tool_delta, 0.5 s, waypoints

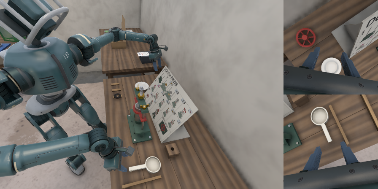R -41 609 242, 38 93 4, 2 4 -100, 51. L 153 538 909, 30 94 -18, -53 0 -85, 56. Base. Camera 749, 4 67 74, 100 -5 0

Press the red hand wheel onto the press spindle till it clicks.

R508491555504498478500 L483373606505501487500
